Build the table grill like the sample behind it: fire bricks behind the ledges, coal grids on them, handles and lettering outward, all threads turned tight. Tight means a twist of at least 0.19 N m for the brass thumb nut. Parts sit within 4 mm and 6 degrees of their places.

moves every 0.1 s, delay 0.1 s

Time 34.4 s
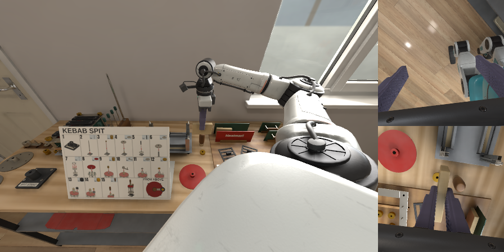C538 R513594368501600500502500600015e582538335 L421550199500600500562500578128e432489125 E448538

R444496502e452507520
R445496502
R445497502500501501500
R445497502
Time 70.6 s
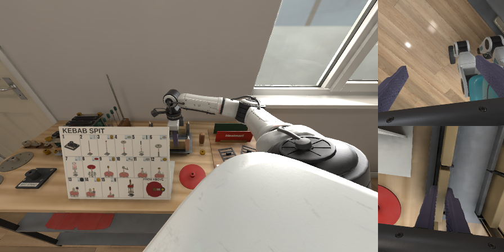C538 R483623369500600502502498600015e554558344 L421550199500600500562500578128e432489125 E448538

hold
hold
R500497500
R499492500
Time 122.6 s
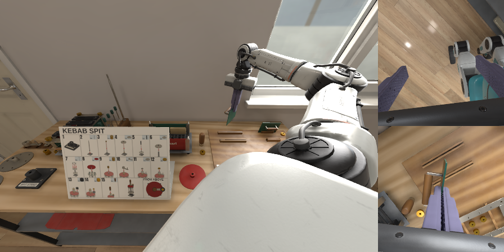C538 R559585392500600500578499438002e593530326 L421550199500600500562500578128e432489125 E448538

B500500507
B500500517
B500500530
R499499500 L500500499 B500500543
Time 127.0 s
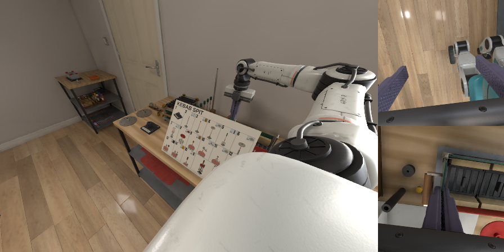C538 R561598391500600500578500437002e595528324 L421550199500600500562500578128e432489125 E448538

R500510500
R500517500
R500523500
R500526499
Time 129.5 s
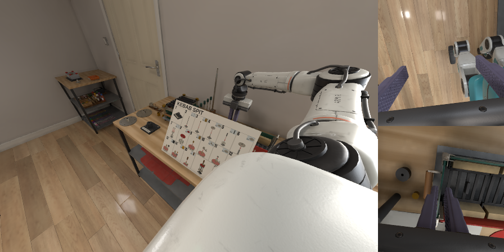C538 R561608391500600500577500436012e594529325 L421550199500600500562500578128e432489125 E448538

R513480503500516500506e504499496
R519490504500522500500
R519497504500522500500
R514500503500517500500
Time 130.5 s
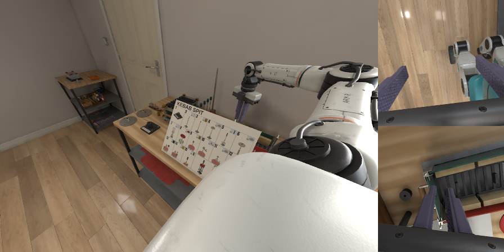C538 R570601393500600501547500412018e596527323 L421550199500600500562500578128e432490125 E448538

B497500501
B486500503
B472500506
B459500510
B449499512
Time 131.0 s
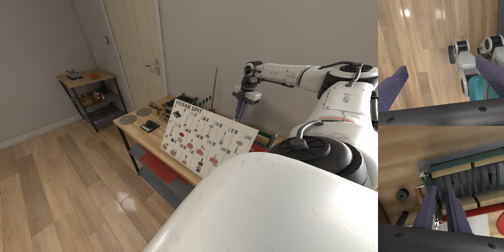C538 R571601393500600500547500412018e597527322 L421550199500600500562500578128e433489124 E448538

B442499514
B441499514
B444499514
B450500512
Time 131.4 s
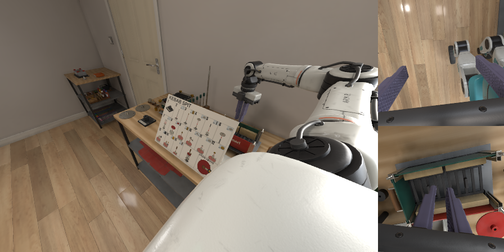C538 R570601393500600500547500412018e596527323 L421550199500600500562500578128e432489125 E448538

B460500510
B473500506
B487500503
B497500497
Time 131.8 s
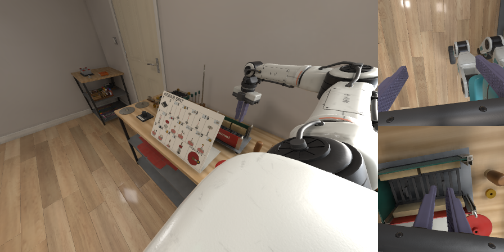C538 R570601393500600501547501412018e596527323 L421550199500600500562500578128e432490125 E448538

B501500487
B501500475
R502500500500501500500 B500500464
R502500500 B500500454
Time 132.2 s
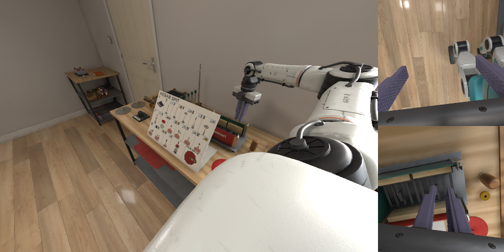C538 R570601393500600501547500412018e596527323 L421550199500600500562500578128e432490125 E448538

R502500499 L500500501 B500500445
B500500437
B499500431
B499500426
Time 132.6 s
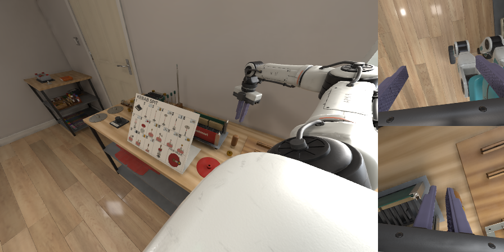C538 R571601393500600501546500411018e599526320 L421550199500600500562500578128e430489127 E448538

R501500500 L500500500 B500500424
B500500423
B500500425
B500500428
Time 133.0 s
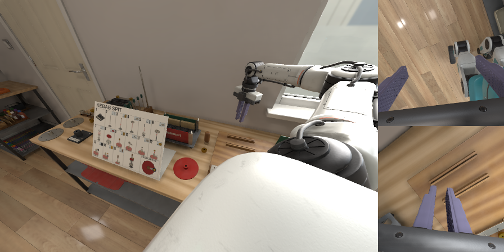C538 R571601393500600501546500411018e596526322 L421550199500600500562500578128e432489125 E448538

B500500432
R499500500 B500500438
B500500447
R499500500 B500500457
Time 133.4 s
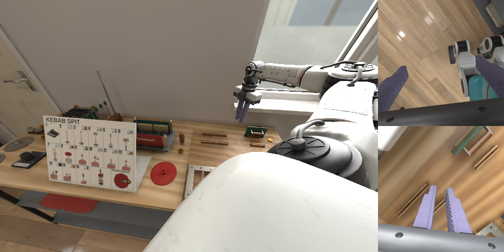C538 R571601393500600501546501411018e596526322 L421550199500600500562500578128e432489125 E448538

B500500467
R499500500 B500500478
L500500499 B500500489
R498500501
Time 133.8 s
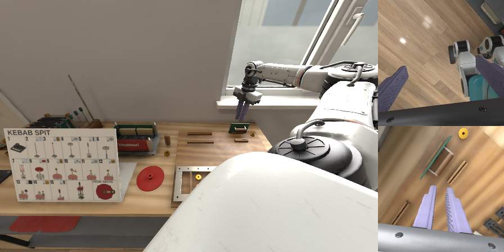C538 R571601393500600501546501411018e596526322 L421550199500600500562500578128e432489125 E448538

hold
R500500500
hold
hold
hold
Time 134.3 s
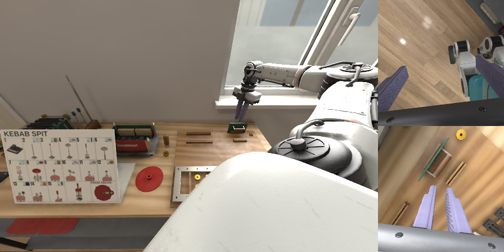C538 R570601393500600501546500411018e596527323 L421550199500600500562500578128e432489125 E448538

R504503501500507500500
R508508503500514500500
R513513505500523500500
R516515505500529500500
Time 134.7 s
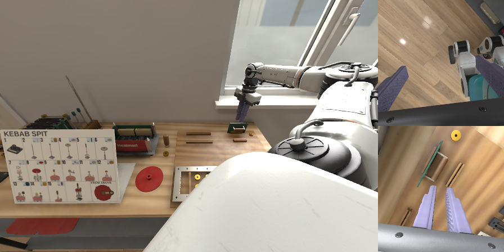C538 R573603394500600500533500406018e596527323 L421550199500600500562500578128e432489125 E448538

R515513504500525500500
R511509503500518500500
R505505502500509500500
hold
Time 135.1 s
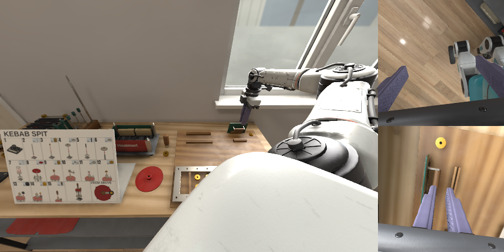C538 R579608396500600500499500400018e595527323 L421550199500600500562500578128e432490125 E448538

R500500500500500500500
hold
R500500501
R500500505
R499500511
R499502517
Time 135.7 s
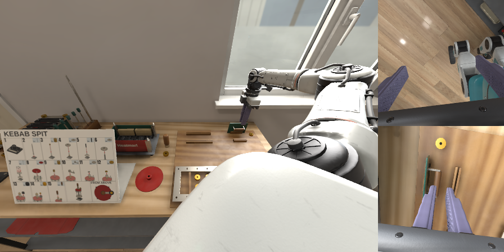C538 R579609397500600500499500400018e594528324 L421550199500600500562500578128e432489125 E448538

R500507520
R500515516
R500521509
R500522504
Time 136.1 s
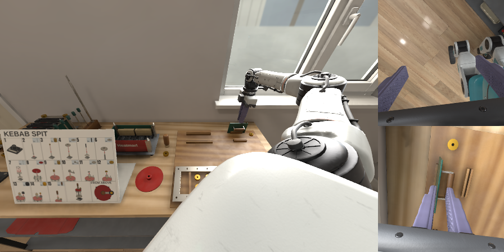C538 R578612404500600500499500400018e589535330 L421550199500600500562500578128e432489125 E448538

R500519501
R500512500
R500506500
hold
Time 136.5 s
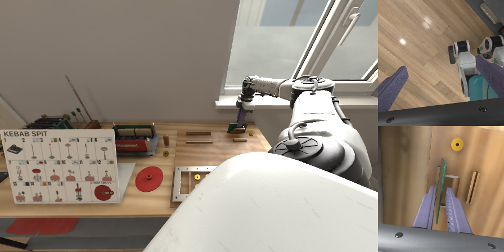C538 R579620405500600500499500400018e587537332 L421550199500600500562500578128e432489125 E448538

hold
R500500500500499500482
hold
R500500500500500500500
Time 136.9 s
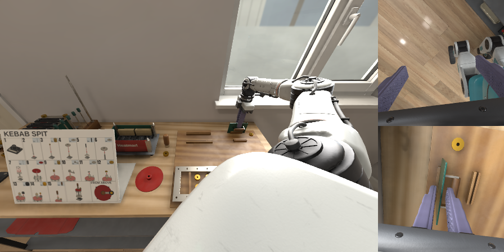C538 R578621405500600500500500400018e587537332 L421550199500600500562500578128e432489125 E448538

hold
hold
hold
R500496497
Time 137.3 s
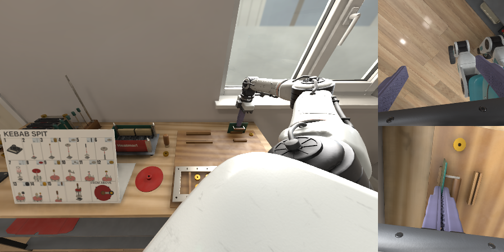C538 R578621405500600501500501400003e587537332 L421550199500600500562500578128e432489125 E448538

R500492497
R501482497
R500473497
R500462497
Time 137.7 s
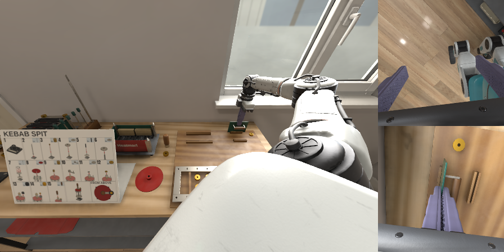C538 R578617405500600501500501400002e588536331 L421550199500600500562500578128e432489124 E448538

R499454499
R494454499500498500500
R485460497500495500500
R470474494500490500500
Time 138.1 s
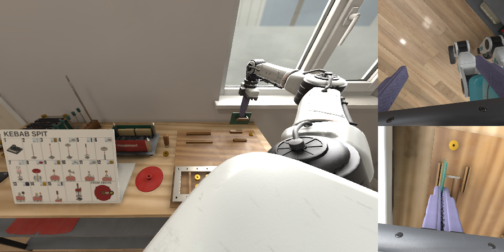C538 R577599404500600500501500400002e589534330 L421550199500600500562500578128e432489125 E448538

R457487492500485500500
R450495491499483500500
R448496490499482501500
R447497489500482501500
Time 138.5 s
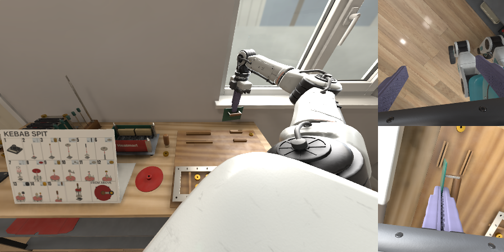C538 R561591401501600500521500402002e587535332 L421550199500600500562500578128e432489125 E448538

R447497489500482501500
R447496490500482501500
R447496490499482500500e474512514
R448497490499482500500
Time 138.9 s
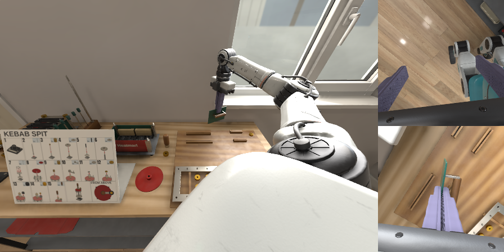C538 R534590396500600500550500413002e576542339 L421550199500600500562500578128e432489125 E448538

R447496490500482501500
R448497489500482501500
R448497489500482500500
R447497489500482500500e462501510
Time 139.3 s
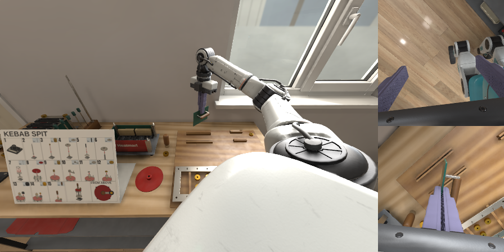C538 R514589393500600500570500428002e565545343 L421550199500600500562500578128e432489125 E448538

R447496490500482501500e462494509
R448496490500482501500e464492506
R448497489500482501500e461490505
R447496490500483500500e459490501
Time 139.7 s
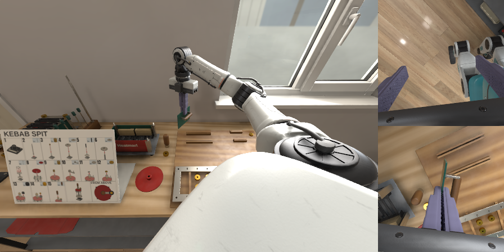C538 R491587388500600499587500450002e548544347 L421550199500600500562500578128e432489125 E448538

R448496490500483500500
R448496490500482501500
R448497490501482501500
R451499490501483501500
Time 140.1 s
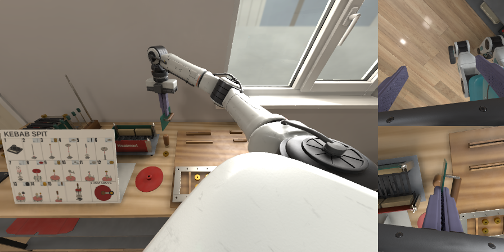C538 R468586384500600498597499475002e528541346 L421551199500600500562500578128e432489125 E448538

R457501491500485500500
R471505494500490500500
R485507498501495501500
R495505500
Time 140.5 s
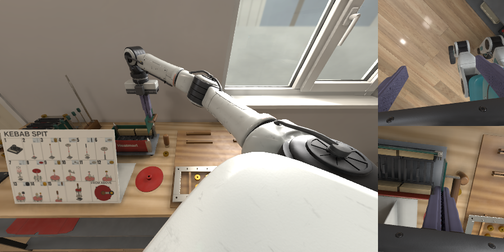C538 R449587380501600499600499497002e510538341 L421551199500600500562500578128e432489125 E448538

hold
hold
hold
R501504499502500499500
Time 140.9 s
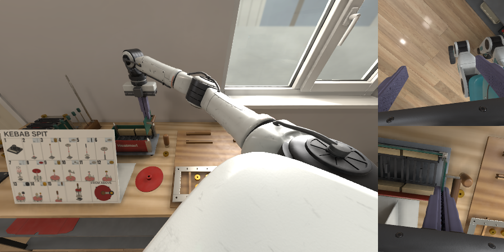C538 R448589380499600499600501499002e510538341 L421551199500600500562500578128e432490125 E448538

R501508498505500499500
R500510498506499499500
R501510498505499500500
R500510498
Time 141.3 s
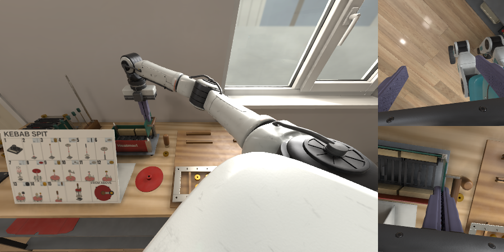C538 R448593380501600507600499500002e514542343 L421551199500600500562500578128e432490125 E448538

R500509498
R500505497
R500502497
R500501499498500500500
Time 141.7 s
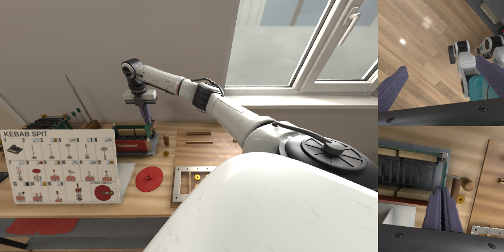C538 R448596379500600508600500499002e515544343 L421551199500600500562500578128e432490125 E448538

R500503501496500500500
R500503502495500500500
R500504502495500500500
R500503502
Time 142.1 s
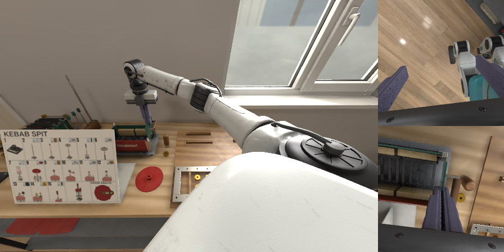C538 R448597379500600502600500499002e513543342 L421551199500600500562500578128e432490125 E448538

R500503501
R500502501
hold
hold
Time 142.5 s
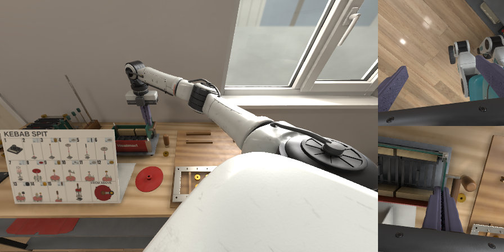C538 R448599380500600500600500499002e511543342 L421551199500600500562500578128e432490125 E448538

hold
R501504500
R501510500
R500518500
R500523500
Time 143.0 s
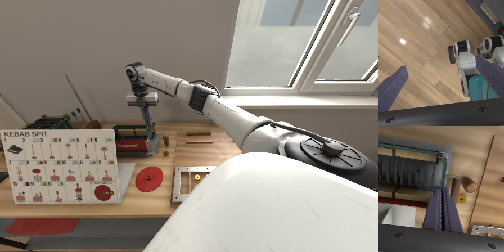C538 R448602380500600500600500499002e512546342 L421551199500600500562500578128e432490125 E448538

R500525500
R500525500
R500521499
R500516499
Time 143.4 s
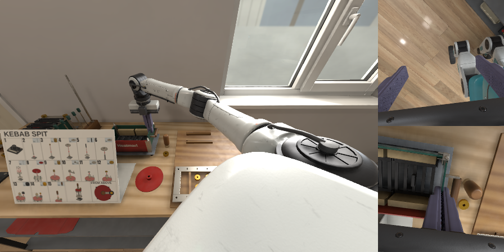C538 R448613380500600500600500499002e512551341 L421551199500600500562500578128e432490125 E448538

R500509500
R500505500
hold
hold
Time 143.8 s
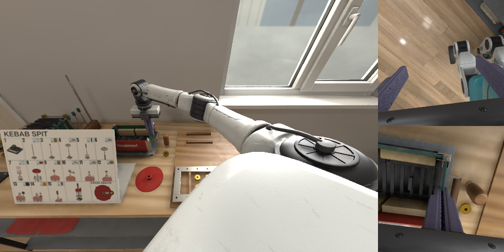C538 R448617380500600500600500499002e512552341 L421551199500600500562500578128e432490125 E448538

R500500500500500500510
hold
hold
hold
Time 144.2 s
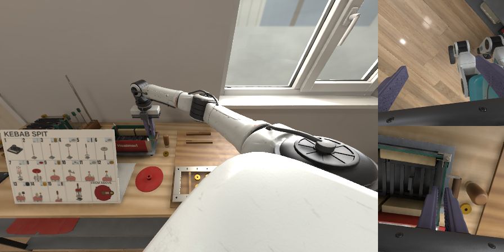C538 R448617380500600500600500499012e512552341 L421551199500600500562500578128e432490125 E448538

R500499500
R500495500
R500489500
R501478500
R503469498500498500500
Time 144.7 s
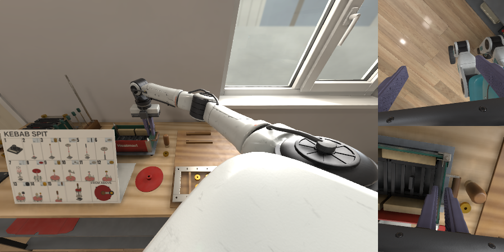C538 R448615380500600500600500499012e512551341 L421551199500600500562500578128e432490125 E448538

R511470492500492500500
R522478486500486500530
R533491480499479500500
R540501475499473500500
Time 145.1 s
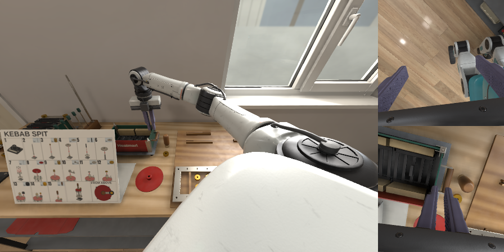C538 R453603377500600501599500511012e520547344 L421551199500600500562500578128e432490125 E448538

R544505472499471500500
R544506471499471500500
R544506471499471499500
R544506471499471499500
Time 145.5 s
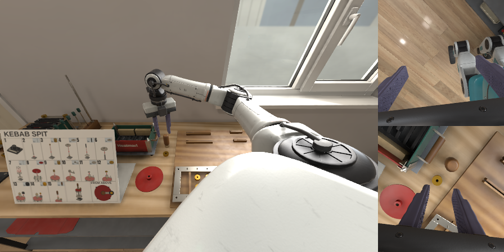C538 R471604365499600501586500550042e543549347 L421551199500600500562500578128e432490125 E448538

R544506472499470499500
R544506472499470499500
R543505472499471500500
R543505471498471500500
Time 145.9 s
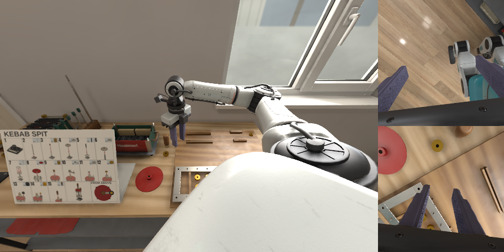C538 R490606352500600501556499583042e565547343 L421551199500600500562500578128e432490125 E448538

R544506472499471499500
R542508473499472499500
R533514478499478499500
R523522485499485500500
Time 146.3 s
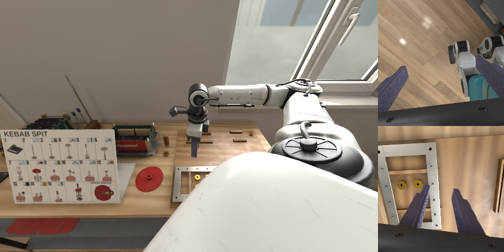C538 R511609339500600501511499599042e587537332 L421551199500600500562500578128e432490125 E448538

R512531493499492500500
R504536497
R500530499
R500520500
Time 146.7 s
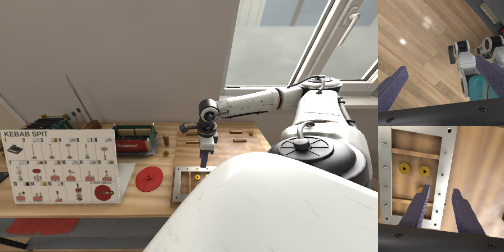C538 R515621336500600500501500600042e588536331 L421551199500600500562500578128e432490125 E448538

R500509501
R499502500
hold
R500500500
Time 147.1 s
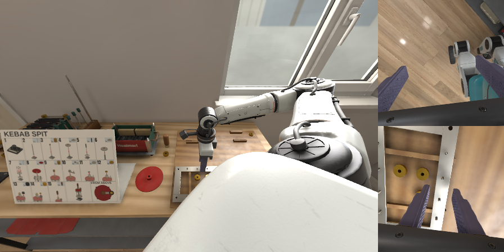C538 R515626336500600500501500600042e587537332 L421551199500600500562500578128e432490125 E448538

hold
R501503501
R501506501
R501512501
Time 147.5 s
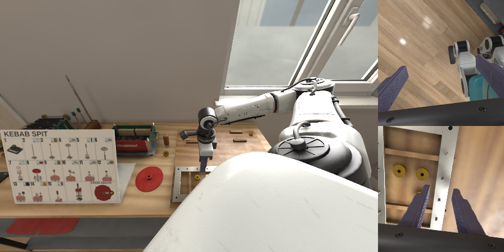C538 R515628336500600500501500600042e587538332 L421551199500600500562500578128e432490125 E448538

R500516501
R500516501
R500514500
R500509500
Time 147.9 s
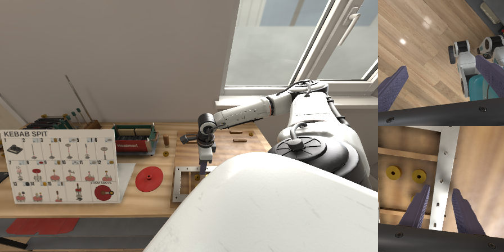C538 R515634336500600500501500600042e586539333 L421551199500600500562500578128e432490125 E448538

R500504500
R500501500
hold
R500500500500500499460
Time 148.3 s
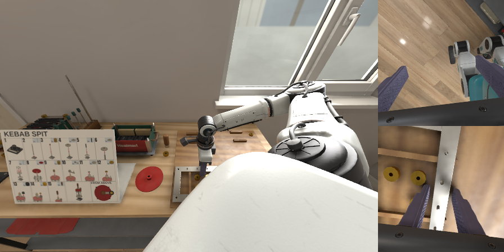C538 R515636336500600500501500600042e585540333 L421551199500600500562500578128e432490125 E448538

R500500500500500499460
R499500500500500500460
R500500500
R500500500500500500468
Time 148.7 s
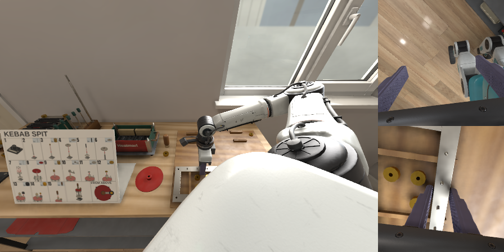C538 R515636336500600500501500600028e585540333 L421551199500600500562500578128e432490125 E448538

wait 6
R500495500
R500487500
R500472499
R500458499
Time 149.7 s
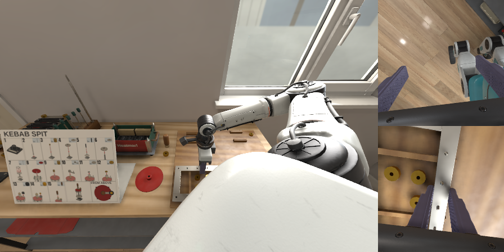C538 R515633336501600501501499600028e585540333 L421551199500600500562500578128e432489124 E448538

R500451501500501500500
R500451504500504500500
R498462514499512500500
R497475524499521500500
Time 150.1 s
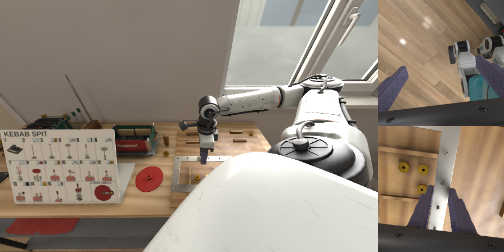C538 R515612338500600501506499600028e589535330 L421551199500600500562500578128e432489125 E448538

R496485533500528500500
R496489537500532501500
R495491538500533501500
R495492538500533500500
